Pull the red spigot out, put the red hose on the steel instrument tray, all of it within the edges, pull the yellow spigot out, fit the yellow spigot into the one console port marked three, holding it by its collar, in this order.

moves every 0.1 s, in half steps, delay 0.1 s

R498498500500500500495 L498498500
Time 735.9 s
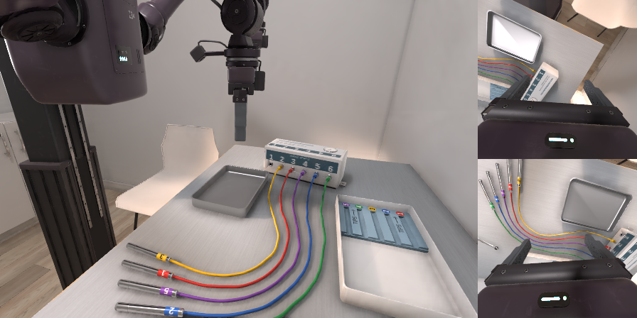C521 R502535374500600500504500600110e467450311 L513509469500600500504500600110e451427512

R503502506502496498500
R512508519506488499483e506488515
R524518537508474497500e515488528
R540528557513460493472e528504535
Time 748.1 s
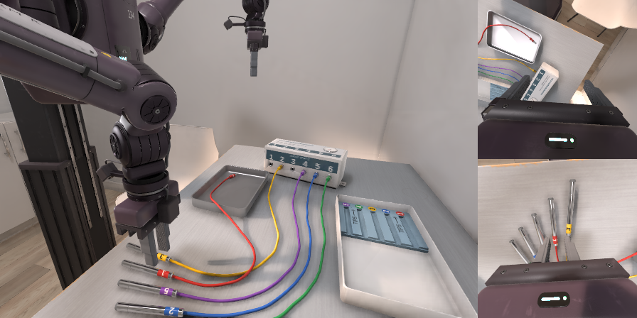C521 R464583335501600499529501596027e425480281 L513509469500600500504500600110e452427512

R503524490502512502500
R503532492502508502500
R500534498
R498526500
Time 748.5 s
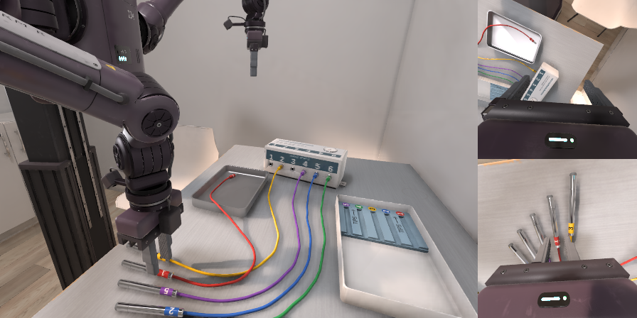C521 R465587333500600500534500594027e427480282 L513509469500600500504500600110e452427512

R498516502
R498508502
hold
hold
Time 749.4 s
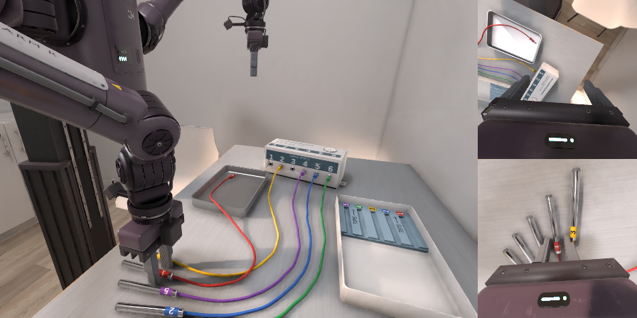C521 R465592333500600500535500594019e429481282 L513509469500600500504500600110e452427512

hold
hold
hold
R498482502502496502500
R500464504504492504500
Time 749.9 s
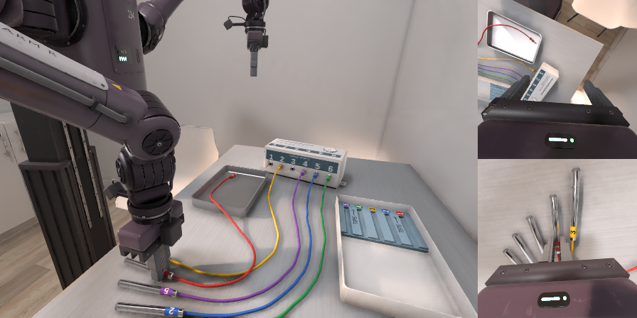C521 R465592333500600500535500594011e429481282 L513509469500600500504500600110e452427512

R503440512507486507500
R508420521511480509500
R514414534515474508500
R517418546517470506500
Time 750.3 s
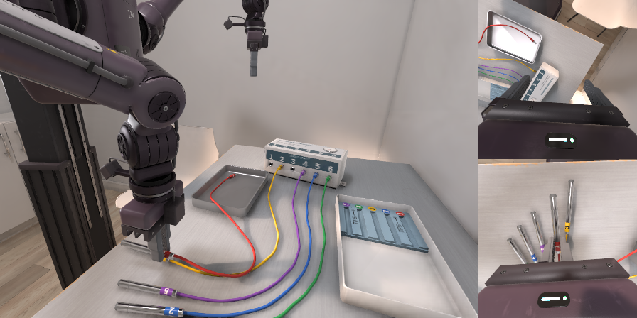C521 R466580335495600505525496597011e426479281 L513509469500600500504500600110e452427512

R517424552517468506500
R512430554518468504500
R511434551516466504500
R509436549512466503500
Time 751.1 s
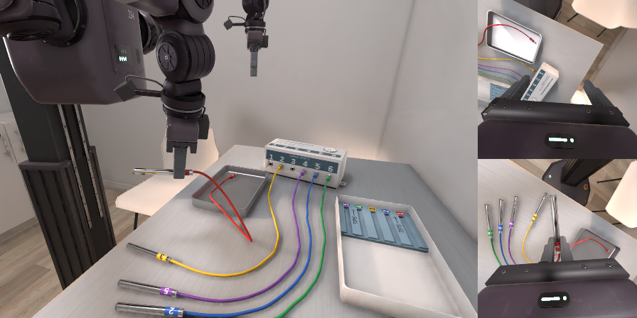C521 R472549356482596519476477594011e440470286 L513509469500600500504500600110e452427512

R509448547501464494500e548432539
R509454549499464492500e545432545
R505462551499464494500e547442549
R502472553499466494500e547456549
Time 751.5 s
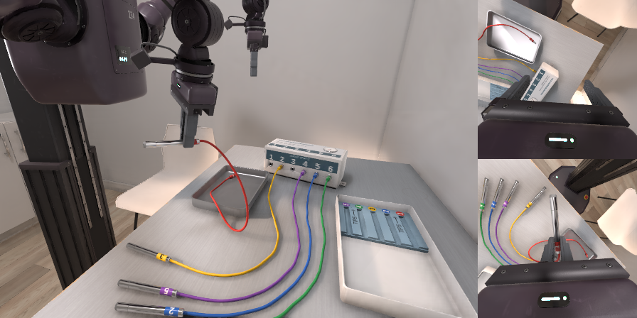C521 R474538367481597514450478584011e450455294 L513509469500600500504500600110e452427512

R502480557499466492500
R503486563499466490500
R506490571503466488500
R512490578505466487500
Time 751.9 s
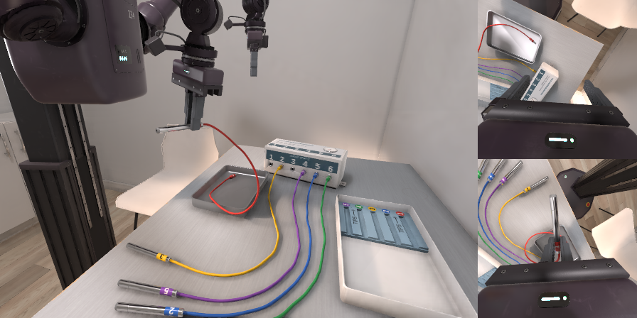C521 R475533379484598508428483567011e461447306 L513509469500600500504500600110e452427512

R516490580507468487500e537478564
R516492578507472487500
R513496562507480489500
R507498543505486492500
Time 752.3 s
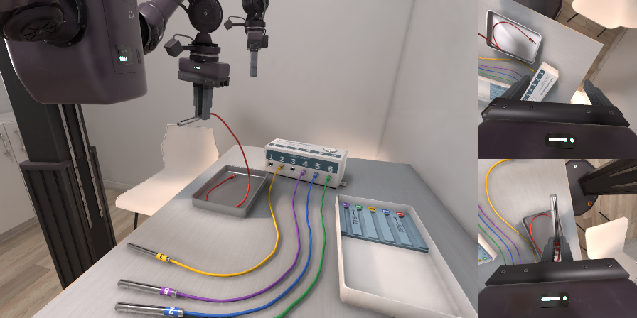C521 R479531397492599509413488547011e469442320 L513509469500600500504500600110e452427512

R504498521
R500498504502498498500
hold
hold
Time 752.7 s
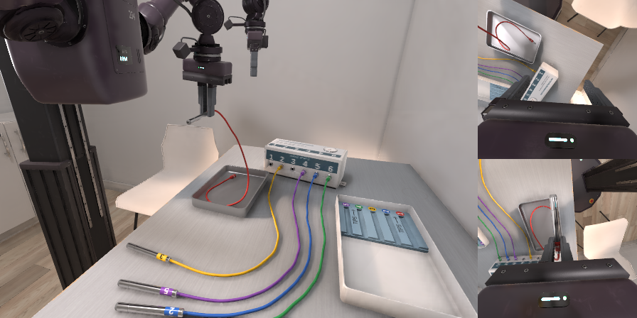C521 R480531403495599511409490541011e472442324 L513509469500600500504500600110e452427512

hold
hold
R498498496
hold
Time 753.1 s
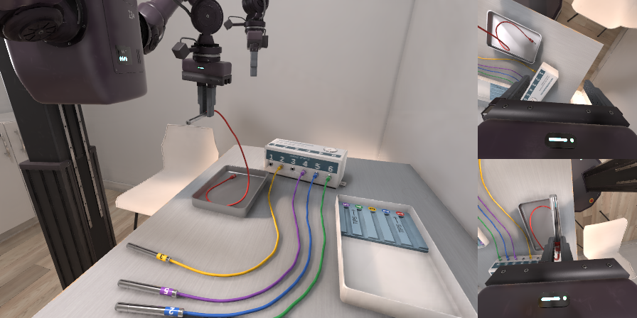C521 R480531403495599512409490541011e471442324 L513509469500600500504500600110e452427512

R496500496
hold
hold
hold
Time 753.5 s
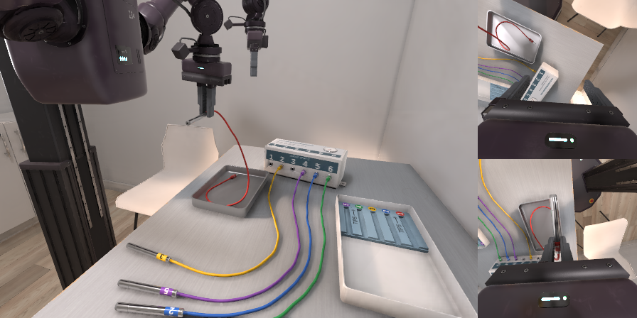C521 R480531402495599512409490541011e471442323 L513509469500600500504500600110e452427512

hold
hold
hold
hold
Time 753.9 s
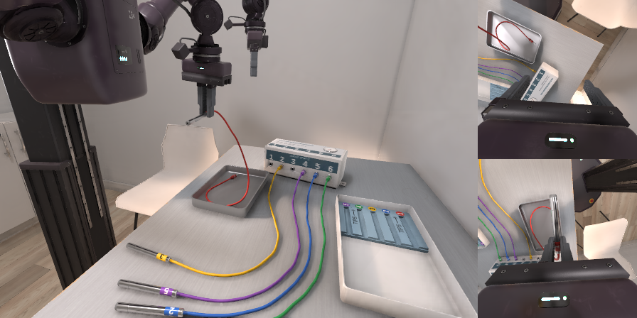C521 R480531402495599512409490541011e471442323 L513509469500600500504500600110e452427512

hold
hold
hold
hold
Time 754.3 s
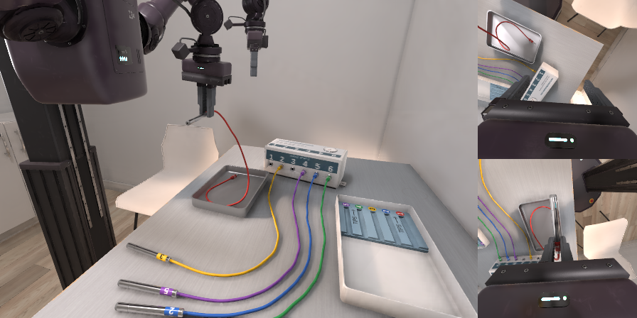C521 R480531402495599512409490541011e471442323 L513509469500600500504500600110e452427512

hold
hold
hold
hold
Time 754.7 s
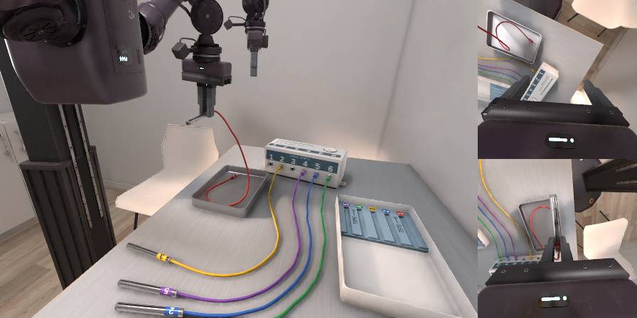C521 R480531402495599512409490541011e471442323 L513509469500600500504500600110e452427512

hold
hold
hold
hold
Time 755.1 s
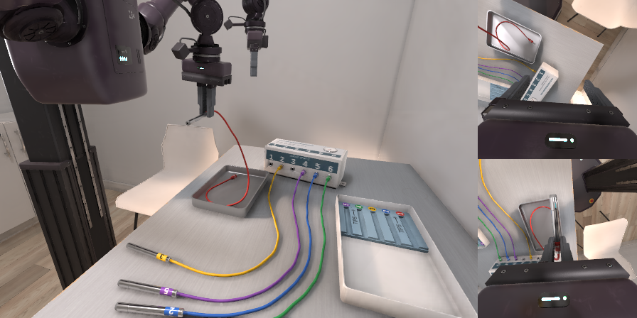C521 R480531402495599512409490541011e471442323 L513509469500600500504500600110e452427512

hold
hold
hold
R497510506498498498500
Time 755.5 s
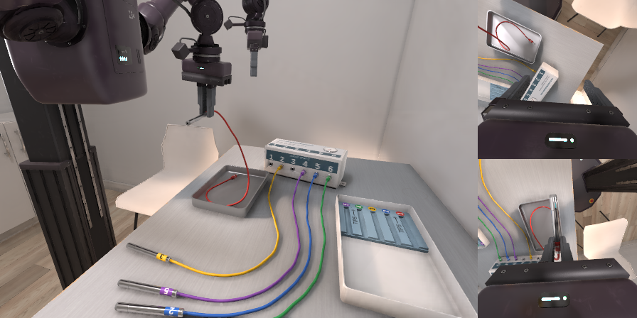C521 R480531402495599512409490541011e471442323 L513509469500600500504500600110e452427512

R499528512498494498500
R502550520496490500500
R503570526496486500500e536524556
R508586521494488497500e536530558
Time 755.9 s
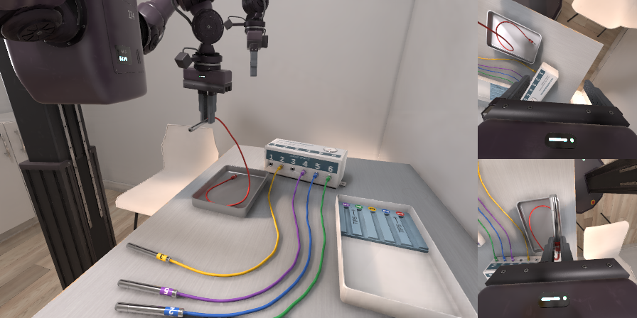C521 R480538405495599510407492537011e475444328 L513509469500600500504500600110e452427512

R513594509492490495500e534540554
R516598498490490495500e533548550
R519598494492490495500e527550545
R519598496494490495500e524554541
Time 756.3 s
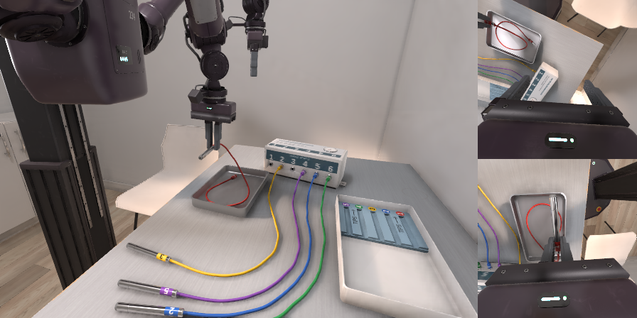C521 R483559408496600503404496529011e483453341 L513509469500600500504500600110e452427512

R514596500497490494500e520556540
R512590505498492496500e516556536
R509578507500494496500e511550529
R506558505500496498500
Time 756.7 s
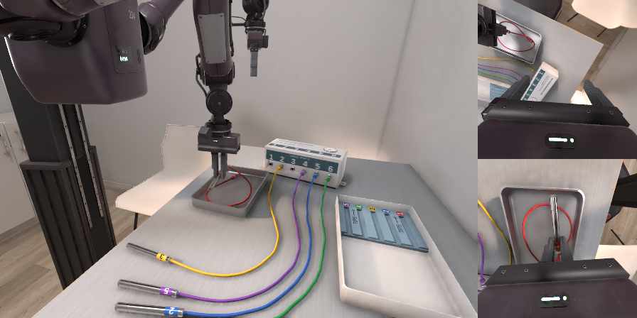C521 R487580409499600500403499522011e487465350 L513509469500600500504500600110e452427512

R502536502
R500516502
R498504500
hold
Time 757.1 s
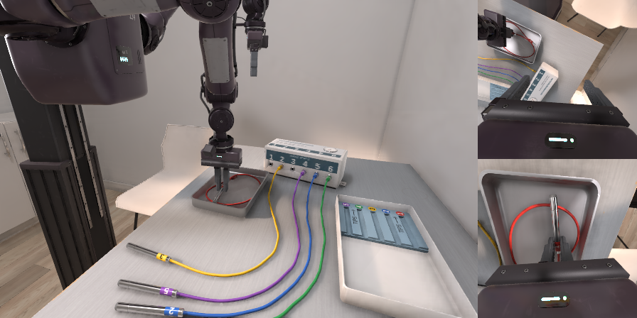C521 R488590410500600500402500520011e488471354 L513509469500600500504500600110e451427512

hold
hold
hold
hold
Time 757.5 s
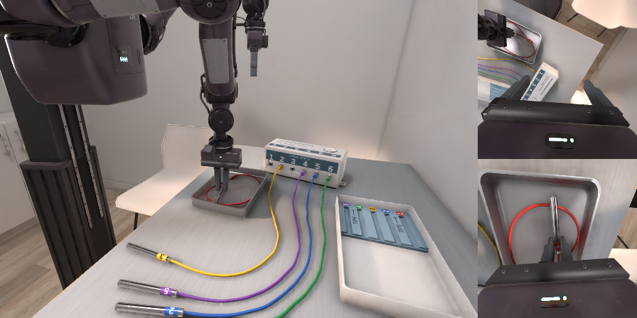C521 R488590410500600500402500520011e488471354 L513509469500600500504500600110e451427512

R498498498500500500516
hold
hold
hold
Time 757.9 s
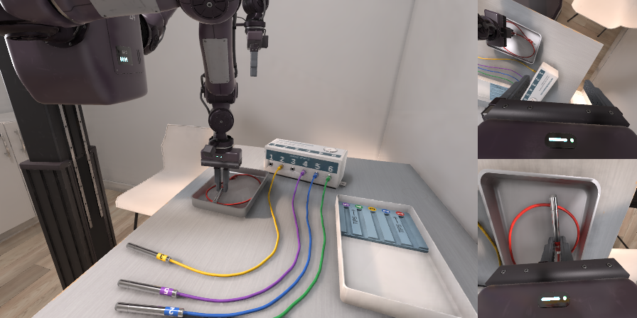C521 R488590410500600500402500520015e488471354 L513509469500600500504500600110e451427512

R498496498
R500486500
R502470502502500500500
R513446507506502501500
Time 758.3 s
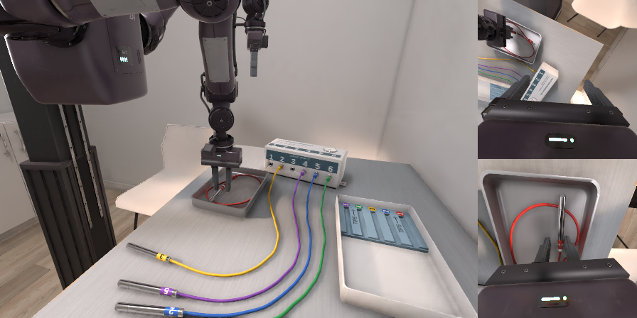C521 R489588410500600500402500520027e488470353 L513509469500600500504500600110e451427512

R533430516508506499500
R556436524510512497500e494466485
R577450530515518494500e495478487
R593466534517522492500e499498492
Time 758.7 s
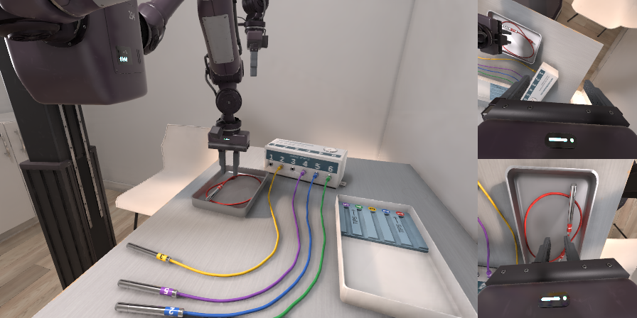C521 R496576414501600506403499525027e487463349 L513509469500600500504500600110e451427512

R599480535519522492500e502514498
R599490537519522490500e505524507
R596496539519522488500e506528515
R584510545517518490500
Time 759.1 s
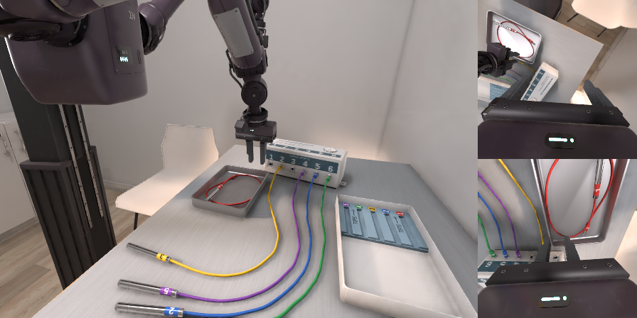C521 R518571422509598518409501541027e487465349 L513509469500600500504500600110e451427512

R565522547515512492500
R542524541513508493500
R521520528508504497500
R507512513
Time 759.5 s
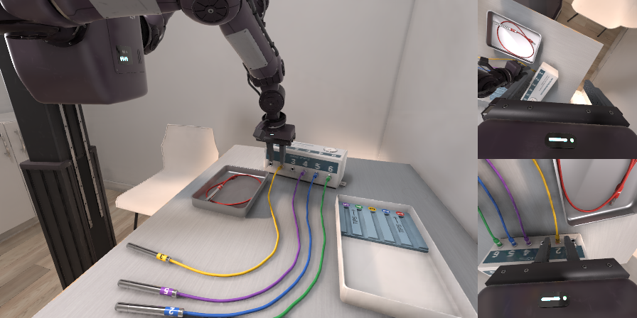C521 R533574432517595528414500551027e488473354 L513509469500600500504500600110e451427512

R500502502502500498500
hold
hold
R498510502
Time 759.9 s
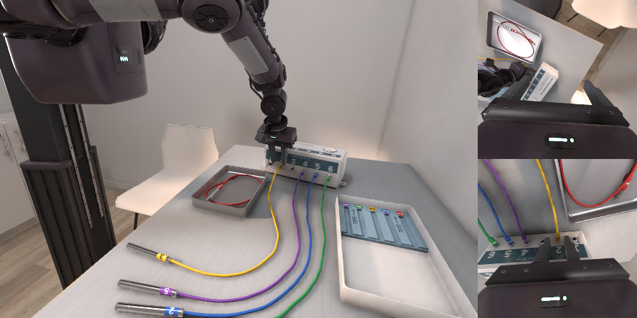C521 R534576434517594530414500551027e488475355 L513509469500600500504500600110e451427512

R502522504
R503530506
R503530508
R501524506
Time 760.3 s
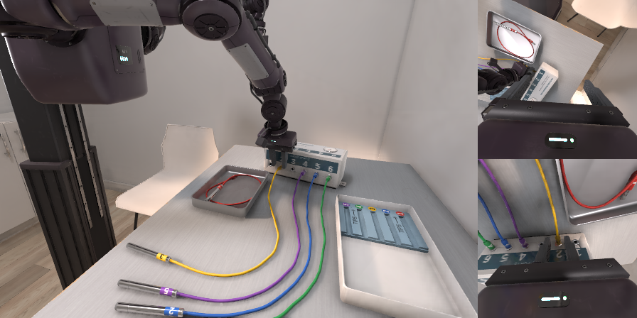C521 R535580435517594530414500551027e488478358 L513509469500600500504500600110e451427512

R502516502
hold
hold
R498498498500500500473
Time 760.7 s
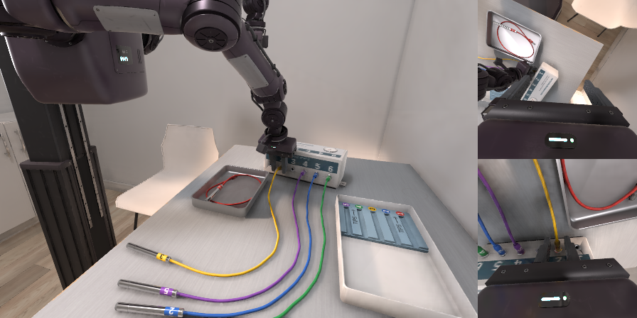C521 R536585436517594530414500551027e488481360 L513509469500600500504500600110e451427512

hold
hold
hold
hold
